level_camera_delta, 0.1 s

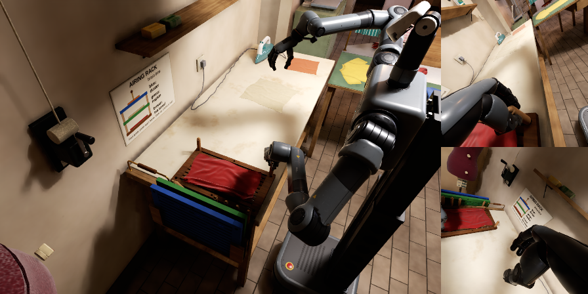R 282 624 1206, 0 100 0, -99 0 -12, 40, tips 17 19 124, 26 75 125, 6 75 125, -15 75 121. L 243 937 865, 2 100 1, 3 0 -100, 10, tips 16 -34 123, 25 -60 124, 6 -60 124, -14 -43 56. Base. Camera 1885, 0 69 73, 100 0 0

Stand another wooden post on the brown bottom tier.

R500500500500500500501t500500500i500500500r500500500 L500502500500500500490t503476491i499514495m500513494r500500500 B500500500
